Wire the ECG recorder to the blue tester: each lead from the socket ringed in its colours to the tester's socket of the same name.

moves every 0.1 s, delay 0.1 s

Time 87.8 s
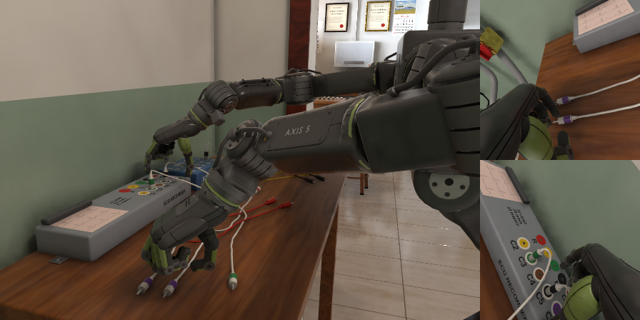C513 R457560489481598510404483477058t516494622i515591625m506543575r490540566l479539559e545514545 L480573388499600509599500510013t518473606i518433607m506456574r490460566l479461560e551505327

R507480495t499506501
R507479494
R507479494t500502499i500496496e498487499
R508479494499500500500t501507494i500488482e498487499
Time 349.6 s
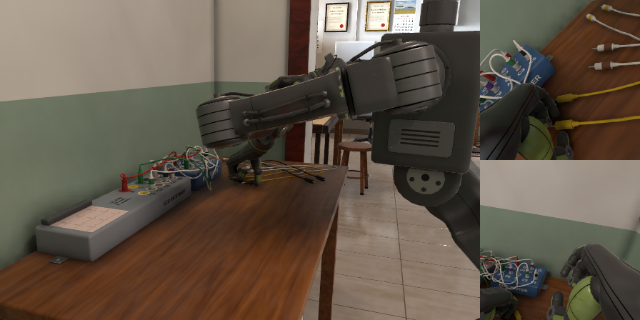C513 R529528556447577463417462540013t517527606i518567608m506544574r490540566l478539560e648504583 L508581528505600508580500440013t517473606i517433607m506457575r490460566l479461559e494524438

hold
Li500505500
hold
Lt500502500i500504500
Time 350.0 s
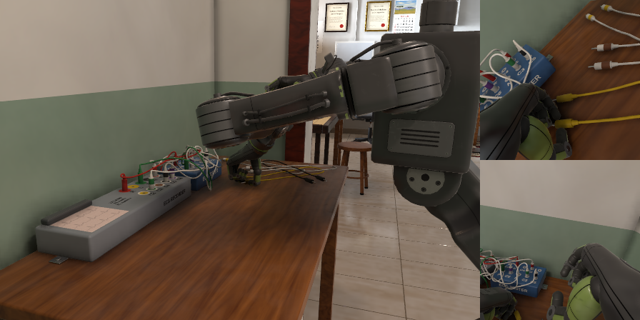C513 R529528556447577463417462540013t517527606i518567608m506544574r490540566l478539560e648504583 L508581528505600507580500440005t517468606i518439607m506457575r490460566l479461559e494524438

Lt500504500i500504500
Li500504500
Li500504501
Li500504501
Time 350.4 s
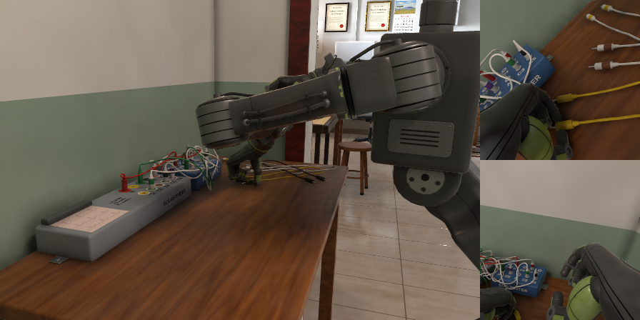C513 R529528556447577463417462540013t517527606i518567608m506544574r490540566l478539560e648504583 L508581528505600508580500440006t517471606i519443607m506457575r490460566l479461559e494524438

Li500504500
L501502498
Lt501496499i501502498m500500499r500499499
L501501498t501492498i501505497m500500497r500500497l500500497
